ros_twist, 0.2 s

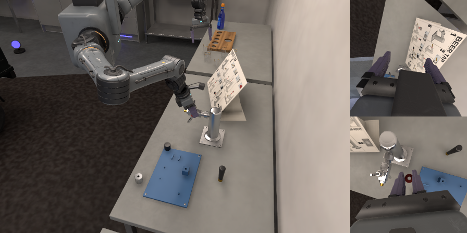R 483 -284 223, 42 7 -90, 18 -98 0, 22. L 544 264 353, 12 -11 -99, 99 4 11, 94. Base. Camera 415 -1165 942, -2 76 -64, 100 2 -1

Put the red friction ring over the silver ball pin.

right_twist: {linear: {x: 0.021, y: 0.225, z: 0.105}, angular: {x: -0.01, y: 0.00, z: 0.12}}
right_gripper: {position: 0.000}
left_twist: {linear: {x: 0.000, y: 0.000, z: 0.000}, angular: {x: 0.00, y: 0.00, z: 0.00}}
left_gripper: {position: 0.094}
cmd_vel: {linear: {x: 0.000, y: 0.000}, angular: {z: 0.00}}
